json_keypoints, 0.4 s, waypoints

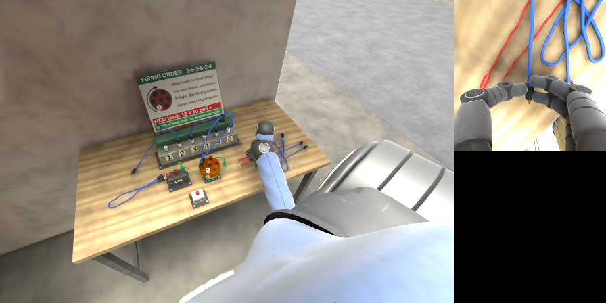R 514 -582 36, 4 -5 -100, -95 -31 -2, 5, tips 0 -17 158, 15 7 161, -15 14 160. Base. Head -38 50. Camera 114 -55 899, 51 -40 -77, -62 -78 0
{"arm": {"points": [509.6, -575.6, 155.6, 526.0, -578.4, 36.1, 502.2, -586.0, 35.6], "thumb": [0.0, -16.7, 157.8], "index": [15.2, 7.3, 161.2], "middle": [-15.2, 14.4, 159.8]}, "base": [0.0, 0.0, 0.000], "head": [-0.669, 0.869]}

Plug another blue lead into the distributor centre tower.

{"arm": {"points": [547.2, -582.5, 197.6, 580.5, -611.2, 85.5, 561.6, -617.4, 83.3], "thumb": [0.0, -3.4, 151.0], "index": [15.2, -6.4, 153.3], "middle": [-15.2, 3.4, 154.9]}, "base": [-0.1, 0.0, 0.000]}
